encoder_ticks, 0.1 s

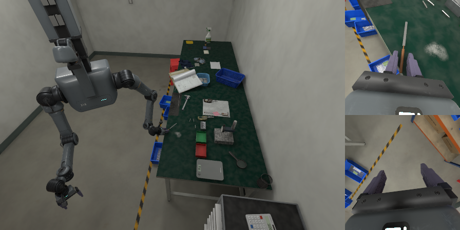R joints 12 1 2 88 30 -96 126, 511 -301 189, 9 4 -99, 37 -93 0, 94. L joints -23 36 -41 78 62 -82 -78, 72 511 18, -30 72 -62, 92 38 0, 26. Torso joints 591. Base. Camera 1091 177 1346, -65 26 -72, 38 92 -1
2189,2064,2074,3055,2385,951,3484,94,1781,2453,1578,2936,2753,1113,1163,26,591,0,0,2048

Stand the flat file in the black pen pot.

2189,2064,2074,3055,2385,951,3484,94,1781,2453,1579,2937,2753,1113,1163,0,591,0,0,2048
